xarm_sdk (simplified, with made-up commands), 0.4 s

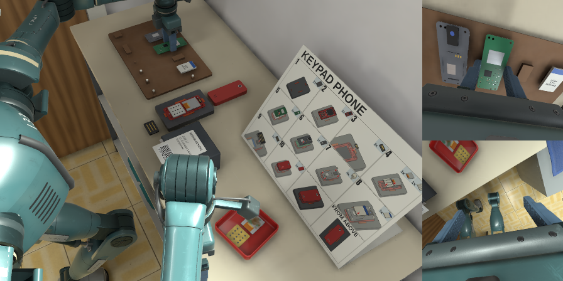R 374 -182 220, 0 0 -100, 0 -100 0, 110. L 433 588 28, 0 0 -100, 29 -96 0, 43. Base. Camera 348 -430 841, 13 58 -80, 98 -21 0
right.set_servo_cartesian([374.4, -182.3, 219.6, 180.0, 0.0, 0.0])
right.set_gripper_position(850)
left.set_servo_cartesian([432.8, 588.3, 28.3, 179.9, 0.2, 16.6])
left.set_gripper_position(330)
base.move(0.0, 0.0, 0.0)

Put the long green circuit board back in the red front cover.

left.set_servo_cartesian([432.8, 588.3, 37.9, 179.9, 0.1, 16.6])
left.set_gripper_position(227)
